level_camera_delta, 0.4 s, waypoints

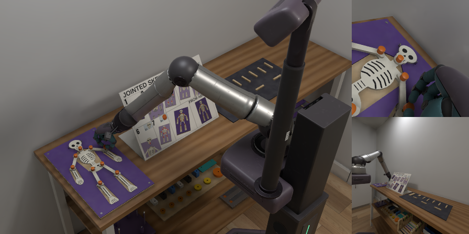R -286 1326 1307, -5 100 -3, -87 -3 50, 3, tips 18 33 106, 19 58 108, 6 45 64, -10 43 57, -22 41 52. Base. Camera 1364, 0 66 75, 100 0 0

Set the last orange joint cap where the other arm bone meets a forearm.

R500509501500499501497t500504497i501496498m500500500r500500500l500500500 B500500500
